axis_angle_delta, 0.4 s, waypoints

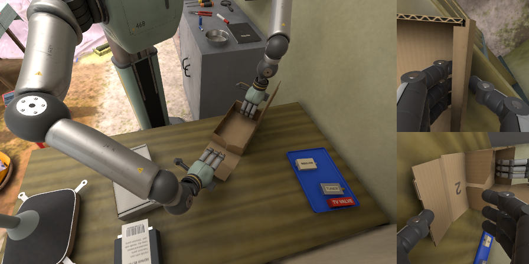R 579 -124 75, -18 81 -56, -11 55 83, 62, tips 0 -47 144, 23 32 146, 0 32 146, -23 32 146. L 501 209 27, 3 -16 -99, -22 96 -16, 4, tips 0 14 143, 23 -8 145, 0 -7 145, -23 -8 145. Base. Camera 732 -359 674, -40 40 -82, 69 73 2

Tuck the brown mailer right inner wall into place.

right position: -0.3 1.0 -0.1; rotation: 0.96 0.27 0.12 2.0; gripper: 6.2; thumb: 0.0 0.6 0.1; index: 0.0 1.1 0.1; middle: 0.0 1.1 0.1; ring: 0.0 1.1 0.1
left position: 0.1 -0.7 -0.3; rotation: 0.98 0.16 -0.15 1.5; gripper: 0.0; thumb: 0.0 -2.0 -1.0; index: 0.0 0.6 -0.3; middle: 0.0 0.8 -0.3; ring: 0.0 0.7 -0.3
base: 0.0 0.0 0.0
